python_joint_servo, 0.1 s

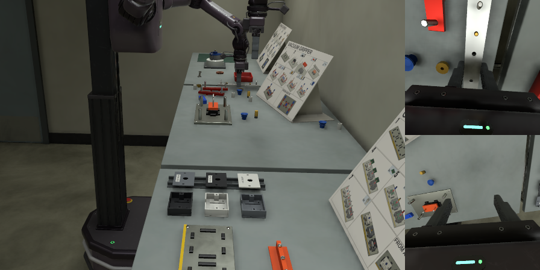R joints 147 45 -145 94 -79 35 130, 495 -349 1156, 0 0 -100, -10 -100 0, 79. L joints 97 54 -125 86 -60 6 121, 498 359 876, 0 -1 -100, 2 100 -1, 29. Torso joints 784. Base. Camera 341 -1742 1390, -1 93 -36, 100 2 2
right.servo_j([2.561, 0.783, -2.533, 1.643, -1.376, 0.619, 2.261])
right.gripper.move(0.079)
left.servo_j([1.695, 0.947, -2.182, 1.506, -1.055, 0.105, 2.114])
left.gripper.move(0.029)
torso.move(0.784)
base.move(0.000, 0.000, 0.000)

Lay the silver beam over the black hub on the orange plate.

right.servo_j([2.563, 0.783, -2.533, 1.643, -1.378, 0.620, 2.260])
left.servo_j([1.772, 0.965, -2.191, 1.545, -1.112, 0.128, 2.123])
left.gripper.move(0.000)
